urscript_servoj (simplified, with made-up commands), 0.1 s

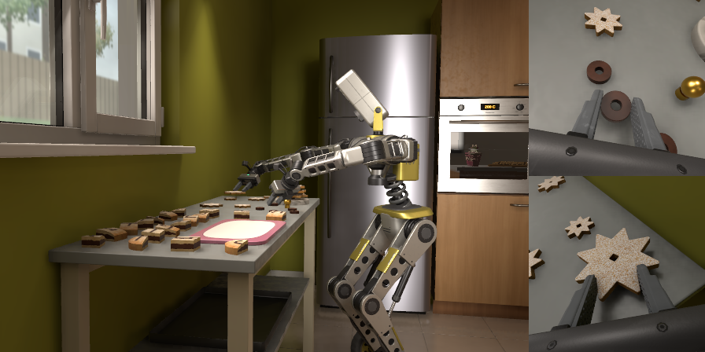R joints 69 74 -86 39 -20 67 -93, 504 -579 855, 69 50 -53, 58 -81 0, 49. L joints 89 37 -104 86 -52 34 -50, 537 32 856, 19 -74 -64, -97 -25 0, 35. Torso joints 317. Base. Camera 1254 1985 1072, -33 -94 -5, -95 33 1
right: servoj([1.2102, 1.2847, -1.5082, 0.6782, -0.3420, 1.1723, -1.6288])
right: rq_move(142)
left: servoj([1.5587, 0.6422, -1.8168, 1.5011, -0.9147, 0.6000, -0.8662])
left: rq_move(175)
set_torso([0.317])
set_base([0.000, 0.000, 0.0000])

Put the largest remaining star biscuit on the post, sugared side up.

right: servoj([1.3249, 1.3712, -1.4949, 0.8177, -0.4600, 1.2188, -1.5302])
right: rq_move(148)
left: servoj([1.6679, 0.6417, -1.8353, 1.6012, -0.9418, 0.6050, -0.7381])
left: rq_move(181)
set_base([0.000, 0.000, 0.0001])
